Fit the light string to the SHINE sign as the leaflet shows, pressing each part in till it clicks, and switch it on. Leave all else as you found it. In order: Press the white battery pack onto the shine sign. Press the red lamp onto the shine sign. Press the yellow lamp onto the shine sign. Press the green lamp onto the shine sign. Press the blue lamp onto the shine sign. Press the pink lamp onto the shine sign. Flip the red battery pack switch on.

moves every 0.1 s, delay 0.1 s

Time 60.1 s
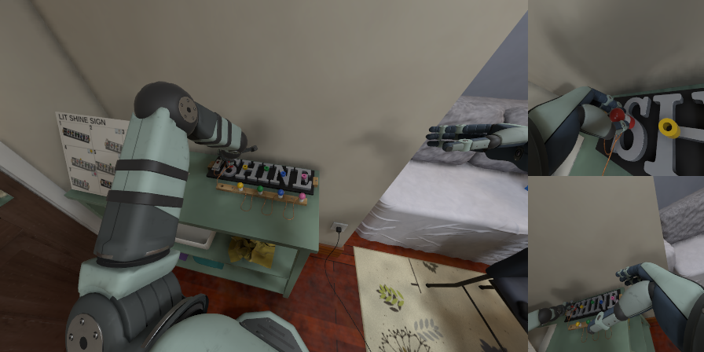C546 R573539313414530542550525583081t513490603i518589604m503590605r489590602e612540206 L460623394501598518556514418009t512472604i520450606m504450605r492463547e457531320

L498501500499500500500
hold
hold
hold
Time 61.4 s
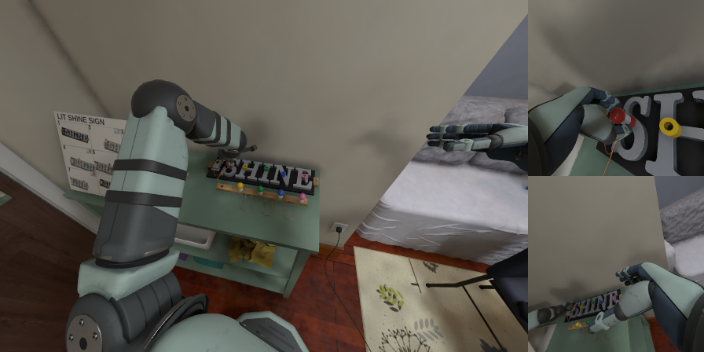C546 R573539313415530542550525583081t513490603i518589604m503590605r489590602e612539204 L460623393501599516556512418031t512482604i521439605m505438605r492466553e457530318

L501478496
L506477484498502500500
L512482470496505501500
L517493458494507501500
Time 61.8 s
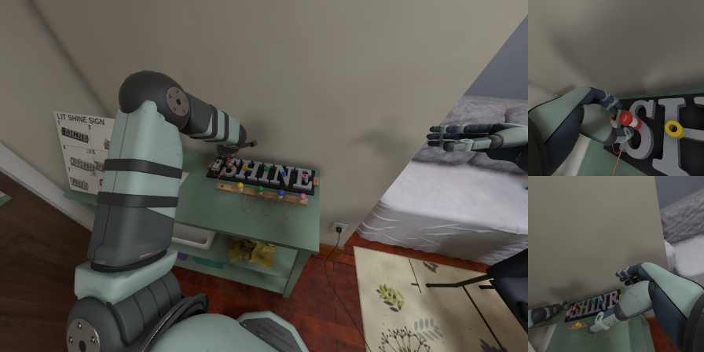C546 R573539313415530542550525583081t513490603i518589604m503590605r489590602e612540204 L461616390501599515555512417036t512485604i520437605m505436606r492466556e456525314

L519502454493508501500
L520506454493508501500
L518506457494507501500
L514504466495505501500
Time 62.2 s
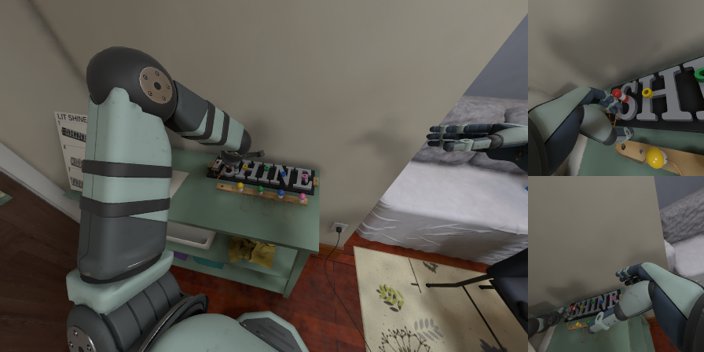C546 R573539313415530542550525583081t513490603i518589604m503590605r489590602e612540205 L469615372501600506545505411036t512485604i520437605m505436606r492466556e456518307

L509502476496504500500
L504502487
L502501494499501500500
hold
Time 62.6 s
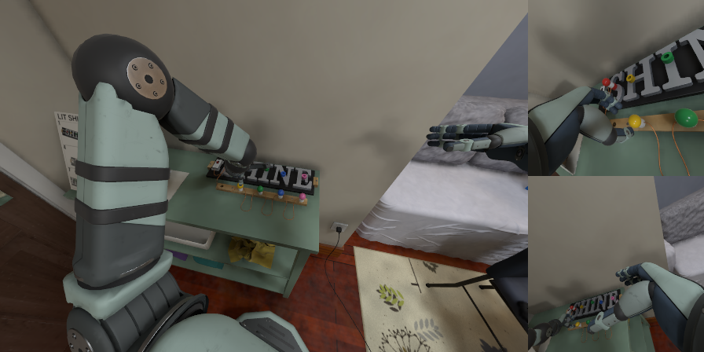C546 R573539313415530542550525583081t513490603i518589604m503590605r489590602e612540205 L473617362501600501540501408036t512485604i520437605m505436606r492466556e457515304

hold
hold
L499507500
L499514500t500498500i500501500m500502499
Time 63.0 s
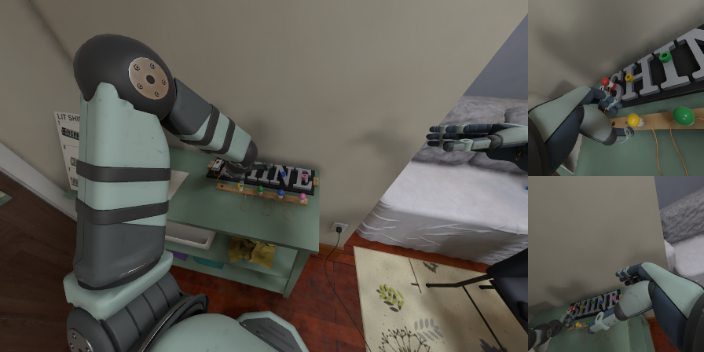C546 R573539313415530542550525583081t513490603i518589604m503590605r489590602e612540205 L474617361500600500540500408036t512485604i520437605m505436606r492466556e458515304

L500518501t500496500m500503499r500500499
L500519501t501491499i500504500m500505499r500500498
L500517500t500498500i500502500m500502500r500500499
L499513499t500497500m500501500
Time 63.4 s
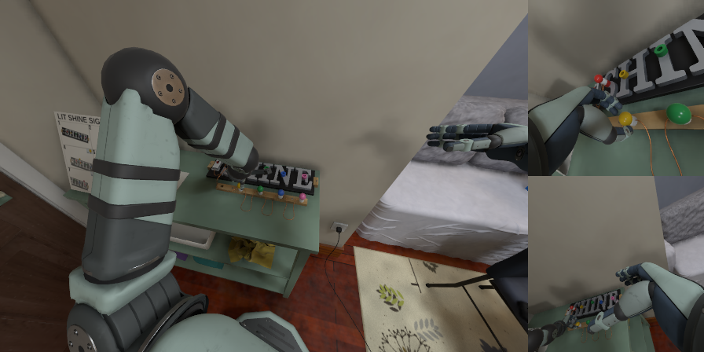C546 R573539313415530542550525583081t513490603i518589604m503590605r489590602e612540205 L474624362500600500540500408030t513481604i520438605m505439605r492466555e461519308

L499506499t500491498i500504499m500504499r500500499
L499502499t499500500i501500500m500501500r500500501
Lt500504501i500500501m500499501
Lt500502501i500500501m500501501
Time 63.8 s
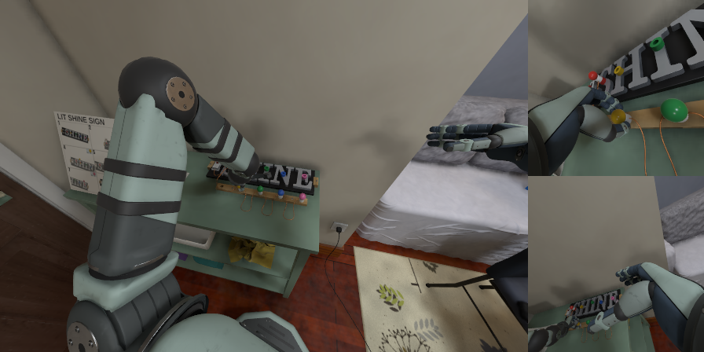C546 R573539313415530542550525583081t513490603i518589604m503590605r489590602e612540205 L474627362500600500540500408022t513476603i520441605m505442604r492466555e462521310

Lt500497500i500504500m500504500
Lt500495500i500506500m500505500
Lt500496500i500505500m500505500
Lt500497500i500505500m500505500
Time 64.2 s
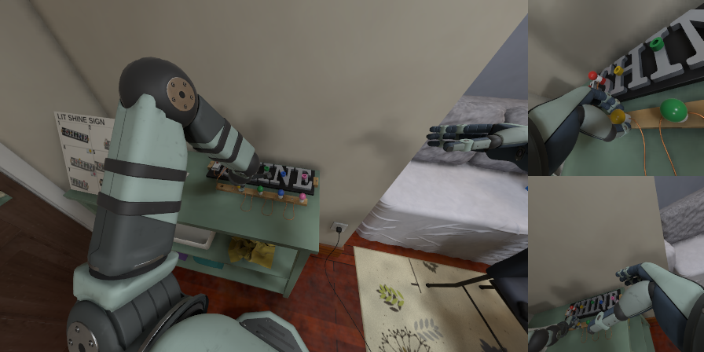C546 R573539313415530542550525583081t513490603i518589604m503590605r489590602e612540204 L474627362500600500540500408019t513476604i520444605m505445605r492466555e462521310

Lt500497500i500506500m500505500
Lt500501500i500506500m500499500
Lt500497499i500502499m500502499
Lt501488496i499504498m500506497r500500498
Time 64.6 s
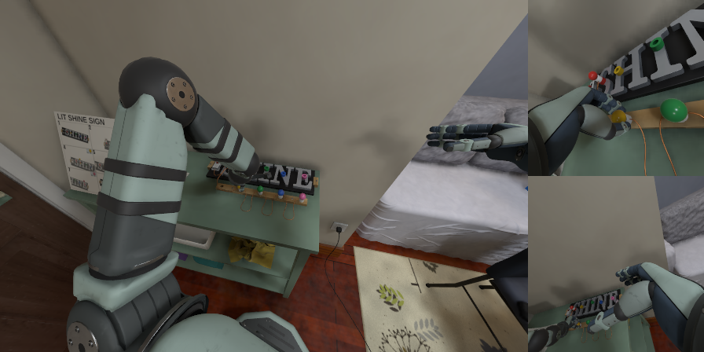C546 R573539313415530542550525583081t513490603i518589604m503590605r489590602e612540205 L474627362500600501540500408015t513476605i520449606m505447606r492466555e462521310

Lt502483494i498506497m500509496
L499497499t502485495m499507497r500500497
L499493499m499507497
L499486503t501487496r500500498
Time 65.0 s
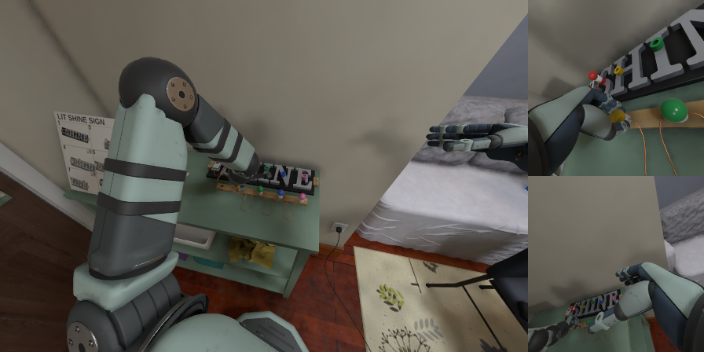C546 R573539313415530542550525583081t513490603i518589604m503590605r489590602e612540204 L474627362500600501540500408011t513473604i520449605m505449605r492466553e462521310

L500480509i499507498r500500498
L501478520r500500498
L502480530
L503484538r500500498
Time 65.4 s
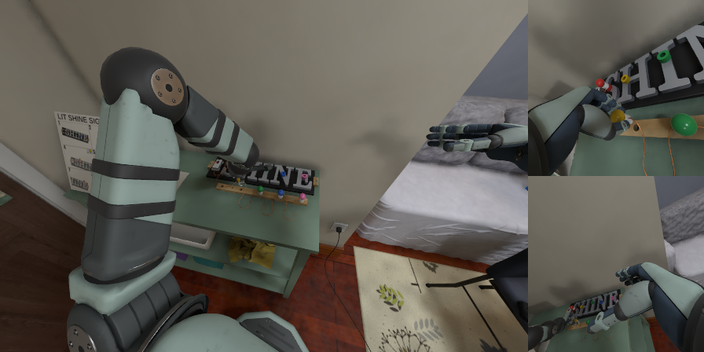C546 R573539313415530542550525583081t513490603i518589604m503590605r489590602e612540205 L474619368500600501540500408011t513473604i520449605m505449605r492466550e460518308

L504490541
L504496538
L503498532r500499498
L502499522
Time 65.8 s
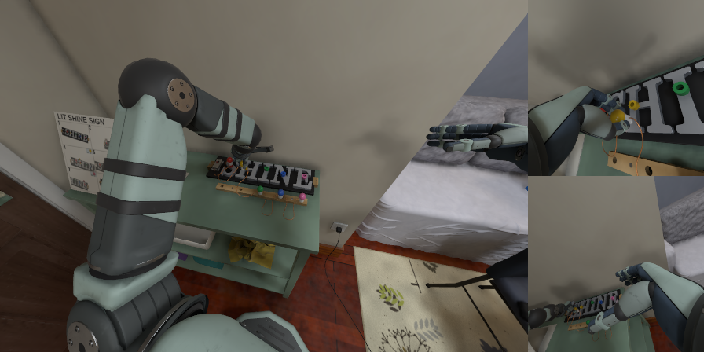C546 R573539313415530542550525583081t513490603i518589604m503590605r489590602e612539204 L476616384500600500540500408011t513473604i520449605m505449605r492466549e462524312

L501499513
L500500506
L499501502t500487496r500499500
L499502500
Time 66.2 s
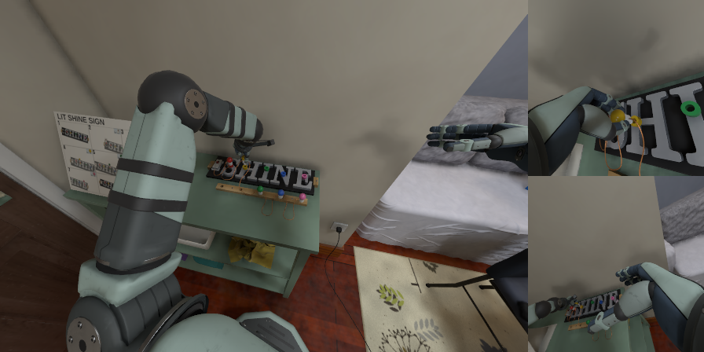C546 R573539313415530542550525583081t513490603i518589604m503590605r489590602e612540204 L477616389500600500540500408011t513473604i520449605m505449605r492465547e464526314

hold
hold
L499500499
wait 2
L499500499
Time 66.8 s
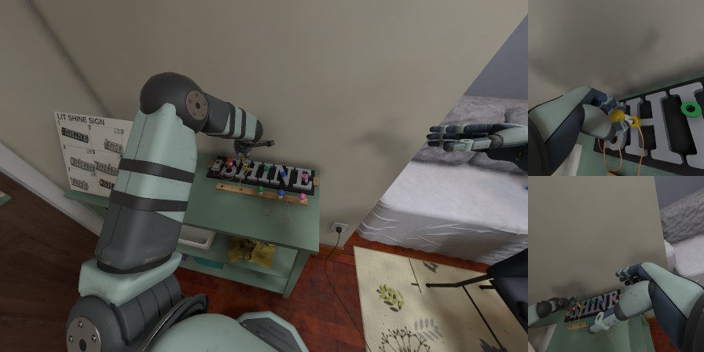C546 R573539313415530542550525583081t513490603i518589604m503590605r489590602e612540204 L477616389500600501540501408011t512473604i520450605m505449605r492464547e464526314

L499502500501500500500
L498504500502500500500
L498505500502500501500
L499505500
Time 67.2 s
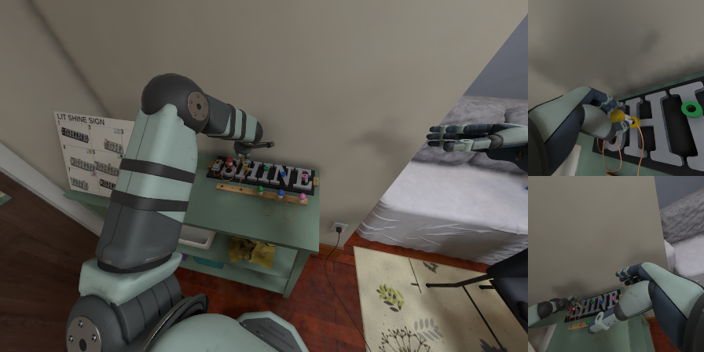C546 R573539313415530542550525583081t513490603i518589604m503590605r489590602e612540204 L476617390500600502540502408011t512473604i520450605m505449605r492464547e464527315

L499505499
L499505499
L499505499
L499506499
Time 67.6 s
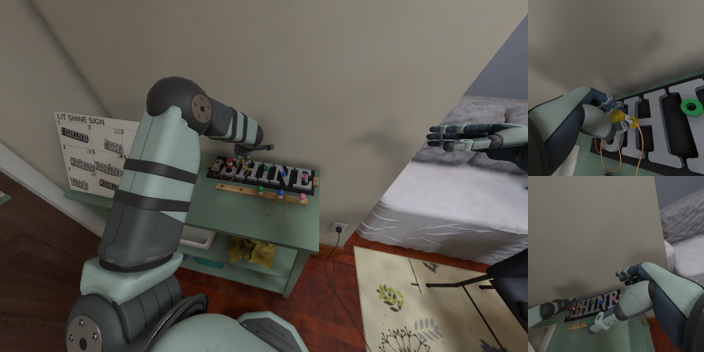C546 R573539313415530542550525583081t513490603i518589604m503590605r489590602e612540204 L476620390499600503540503408011t512472604i520450605m505449605r492464547e464528315

L499507499t501485495i499508497m500508497
L499508499t502483494i499509497m500509497
L499509499t502481493m500510496
L499510499
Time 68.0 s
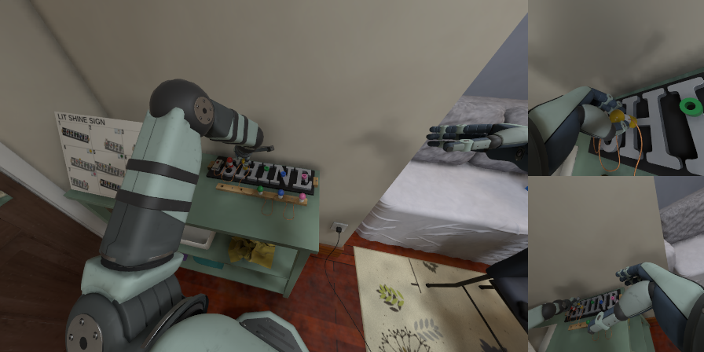C546 R573539313415530542550525583081t513490603i518589604m503590605r489590602e612540205 L476621390499600504540504408010t512472604i520451605m505449605r492464547e465529317

L499512498i498508497
L499513498
L499514499
L499514499
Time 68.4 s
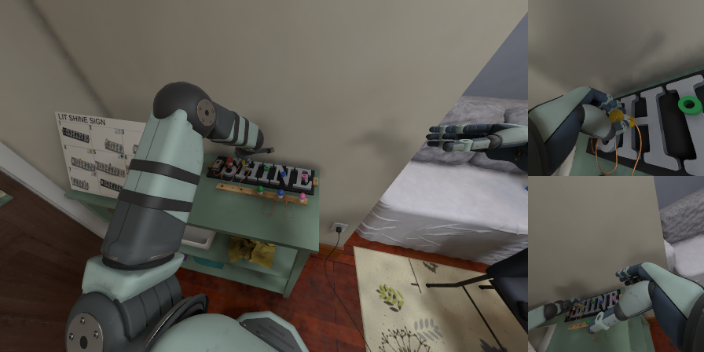C546 R573539313415530542550525583081t513490603i518589604m503590605r489590602e612540205 L476623391499600504540504408009t512472604i520451605m505449604r492464547e465531318

L499501501500500500500
L499500500499500500500
hold
hold
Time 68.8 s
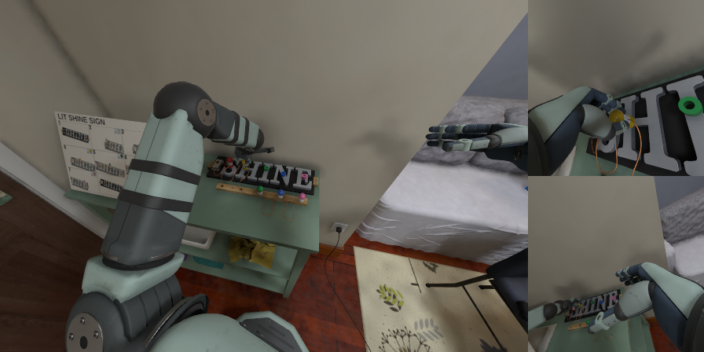C546 R573539313415530542550526583081t513490603i518589604m503590605r489590602e612539205 L476622390499600504540504408010t512472604i520451605m505449605r492464547e465530317

hold
hold
L499502499t502484494i499506497m500508496
L499501498499500499500t501493498i499503499m500503499
Lt500501500i500500501m499500500
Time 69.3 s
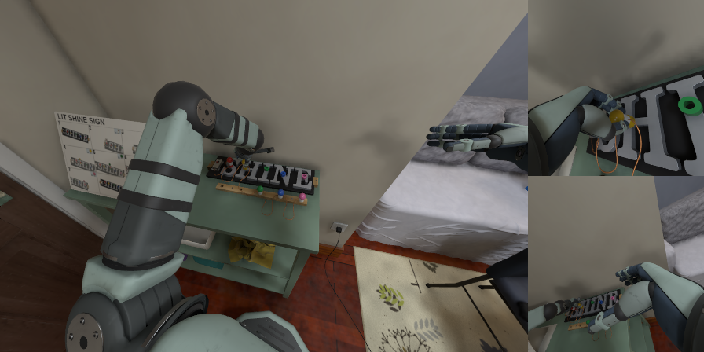C546 R573539313415530542550525583081t513490603i518589604m503590605r489590602e612540205 L476622390499600504540504408010t512472604i520451605m505449605r492464547e465530317

Li499500500m499500500
Lt500501500i500500499m500499500
Lt500501500i500499499
Lt500502500i500498500m501498500
Lt500506500i500493500m501494500r500501502
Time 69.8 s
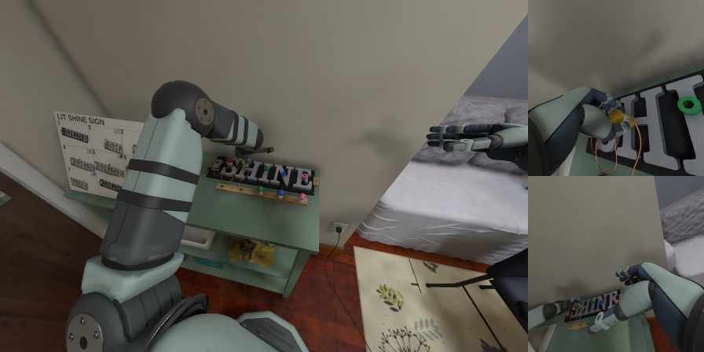C546 R573539313415530542550525583081t513490603i518589604m503590605r489590602e612540204 L477623390499600503540503408014t512474604i520449605m505447605r492464547e465530316

L499499499t500509500i500488500m501489499r500501504
Lt501508500i500488500m500491500r500501504
Li500494500m500495500r500501505
Lr500501504
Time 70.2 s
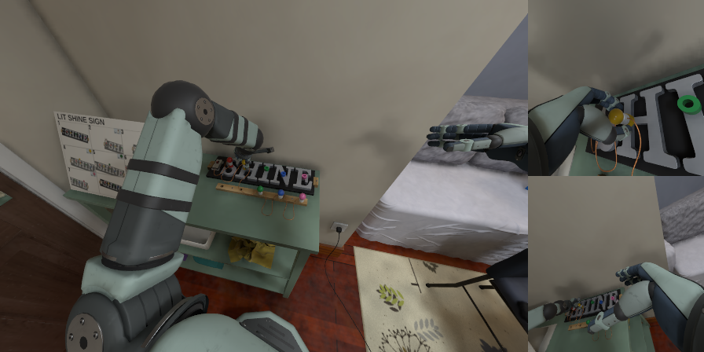C546 R573539313415530542550525583081t513490603i518589604m503590605r489590602e612540204 L477623390499600503540503408032t512482604i520438605m506438605r492465551e465530317

hold
Lr500500502
hold
L499498499
L499497499
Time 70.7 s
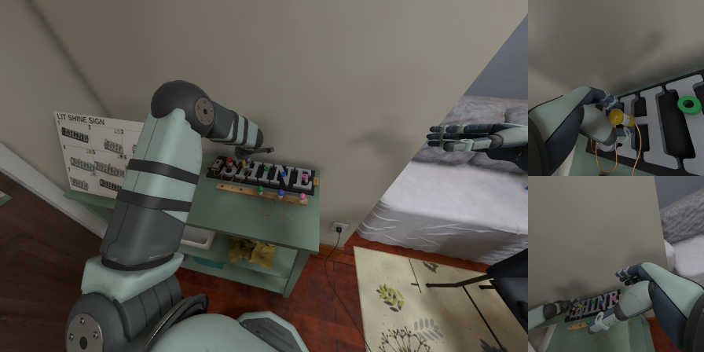C546 R573539313415530542550525583081t513490603i518589604m503590605r489590602e612540204 L477622390499600503540503408035t513484604i520436605m506436605r492466555e465530316

L499489499
L500479498
L506476486500503500500
L514482470499505500500
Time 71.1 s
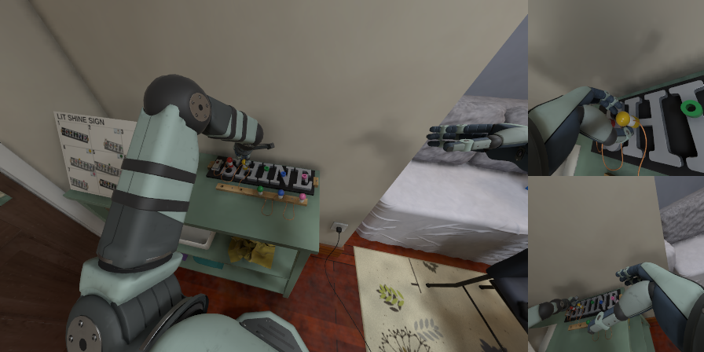C546 R573539313415530542550525583081t513490603i518589604m503590605r489590602e612540204 L478616388500600503539503408035t513484604i520436605m506436605r492466555e464525313

L520492457499507500500
L522500453499508500500
L523505452499508500500
L522506453498507500500
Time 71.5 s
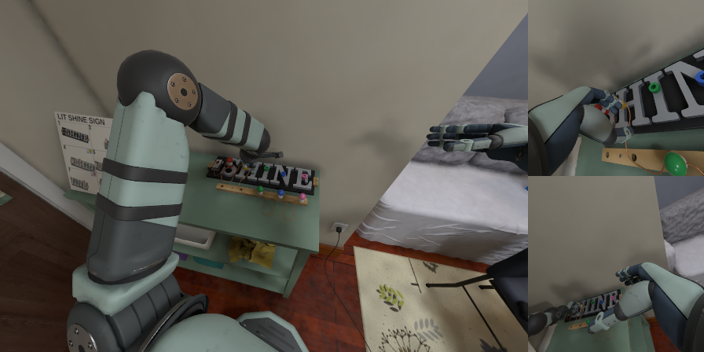C546 R573539313415530542550525583081t513490603i518589604m503590605r489590602e612540205 L487615369500600502529502404035t513484604i520436605m506436605r492466555e465517305

L517505462498506500500
L512503473499505500500
L507501484
L503500493
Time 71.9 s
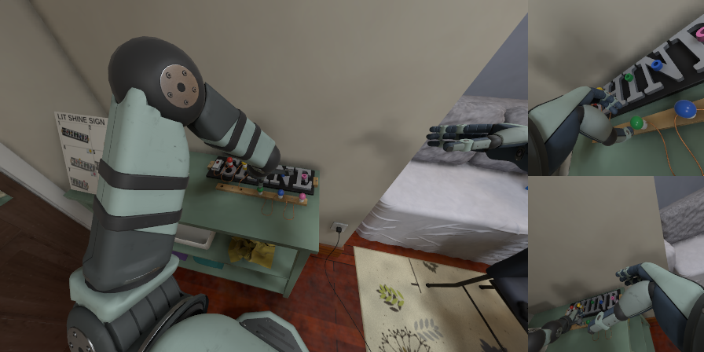C546 R573539313415530542550525583081t513490603i518589604m503590605r489590602e612540205 L493616357500600500522500402035t513484604i520436605m506436605r492466555e468515301

L500500498
hold
hold
L499507500
L499514500t500499500m500501500
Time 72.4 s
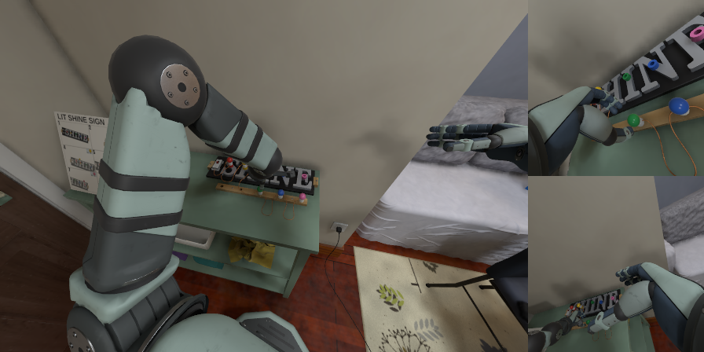C546 R573539313415530542550525583081t513490603i518589604m503590605r489590602e612540205 L493616357500600500522500402035t513484604i520436605m506436605r492466555e468515301

L500519500t500498500
L500520501t500492499i500503500m500503499r500500498
L499518500500501499500t500498501i500502501m500502501r500500501
L499514499i500500501m500500501r500500501
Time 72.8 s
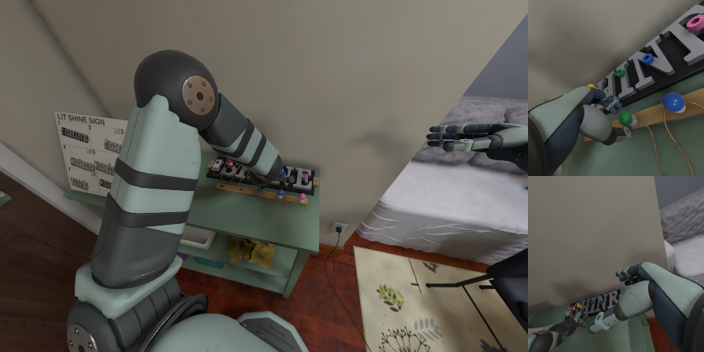C546 R573539313415530542550525583081t513490603i518589604m503590605r489590602e612540205 L493623357500600500522500403032t513482604i520437605m505438605r492466555e471519305

Lt500494499i500503499m500504499r500500499
L499502499t500501500i500502500m500502500r499500500
Lt500501500i500502500r500500501
Lt500500501i500502501m500502501r500500501
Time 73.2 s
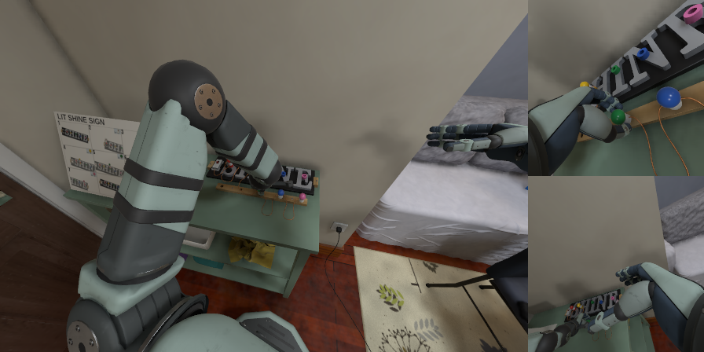C546 R573539313415530542550525583081t513490603i518589604m503590605r489590602e612540204 L493627357501600500521500402025t513477604i520440605m505441605r492466555e472521307

Lt500497500i500505500m500505500
Lt500496500i500506500m500506500
Lt500495500i500506500m500506500
Li500506500m500505500
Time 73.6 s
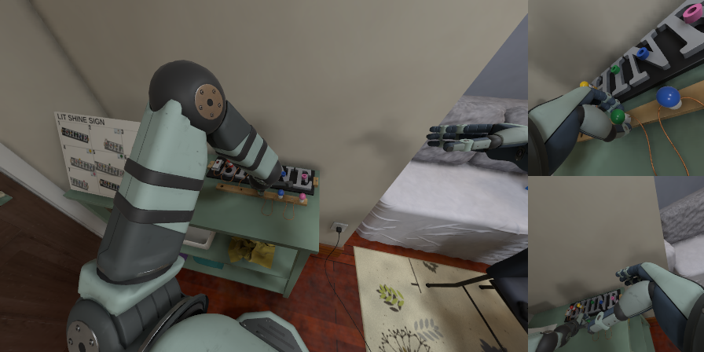C546 R573539313415530542550525583081t513490603i518589604m503590605r489590602e612540205 L493627357500600500521500402020t513477604i520444605m505445605r492466556e472521307

Lt500496500i500506500m500506500
Lt500501500i500506500m500501500
Lt500494498i499503499m500503498
Lt501486495i499506497m499507496r500500498
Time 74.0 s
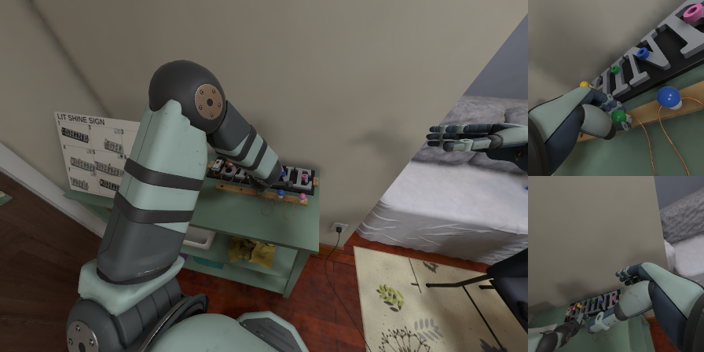C546 R573539313415530542550525583081t513490603i518589604m503590605r489590602e612540204 L493627357500600500521500402014t513475605i520449606m506448606r492466556e472521307

Lt502478492i498509496m499510495
L499497499t502479492i498510496m499510495r500500497
L499492500t502481493
L500485504m500510495r500500498
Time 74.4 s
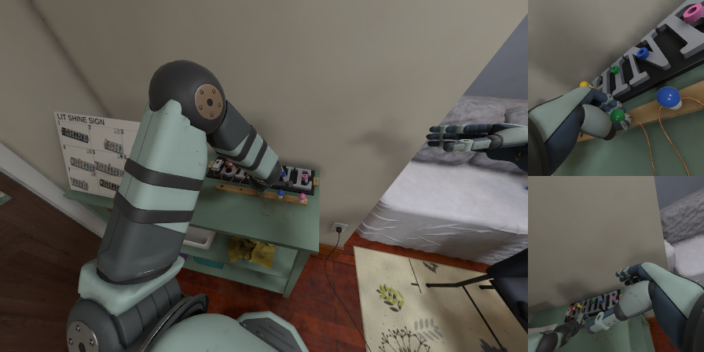C546 R573539313415530542550525583081t513490603i518589604m503590605r489590602e612540204 L493627357500600500521500402010t513472604i520450605m505449605r492466553e472520306

L501479511r500500498
L504478522r500500498
L507480534
L508485542i498510496r500500498
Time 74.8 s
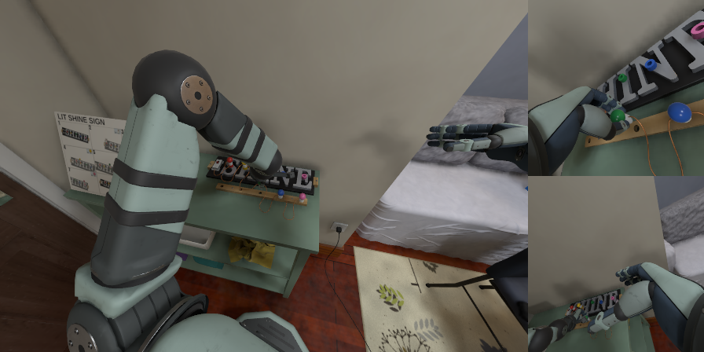C546 R573539313415530542550525583081t513490603i518589604m503590605r489590602e612540205 L495619364501600500521500402010t513472604i520450605m505449605r492466551e470519306

L508490544
L508496540
L507498533m499510496r500499498
L505499523
